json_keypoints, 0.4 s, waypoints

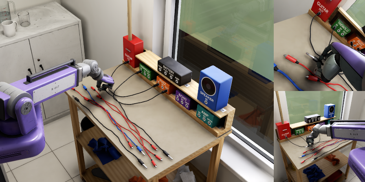R 495 371 866, -11 1 -99, 93 34 -10, 0, tips 18 36 105, 19 57 103, 7 32 70, -8 29 64, -17 31 56. Base. Camera 227 -1182 2053, 22 76 -61, 96 -28 0
{"arm": {"points": [508.1, 369.8, 984.9, 485.2, 367.3, 866.7, 503.9, 374.2, 864.6], "thumb": [17.9, 36.2, 105.0], "index": [19.1, 56.8, 103.3], "middle": [7.3, 32.5, 69.9], "ring": [-7.6, 29.0, 64.0], "little": [-17.1, 31.0, 56.2]}, "base": [0.0, 0.0, 0.000]}

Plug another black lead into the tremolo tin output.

{"arm": {"points": [533.4, 358.2, 995.4, 511.1, 364.4, 877.2, 531.3, 365.5, 875.2], "thumb": [18.8, 48.2, 96.0], "index": [21.4, 45.0, 96.5], "middle": [7.5, 31.6, 68.4], "ring": [-7.7, 29.0, 62.1], "little": [-16.1, 31.0, 56.2]}}
